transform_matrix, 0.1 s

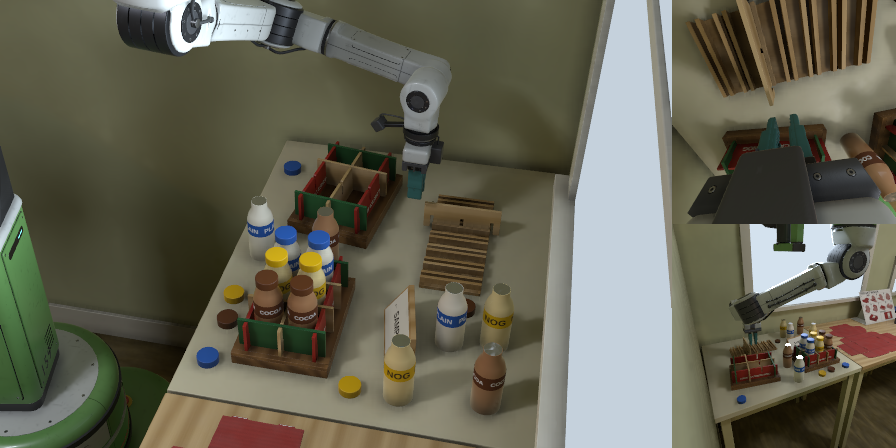R 771 150 910, -1 -1 -100, -25 -97 1, 18. Base. Camera 627 -1355 2029, -1 78 -63, 100 1 0
matrix: 0.967 -0.253 -0.013 0.771 -0.253 -0.967 -0.006 0.150 -0.011 0.009 -1.000 0.910; gripper: 0.018
base: 0.000 0.000 0.000

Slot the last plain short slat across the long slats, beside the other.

matrix: 0.974 -0.228 -0.004 0.820 -0.228 -0.974 -0.002 0.150 -0.003 0.002 -1.000 0.897
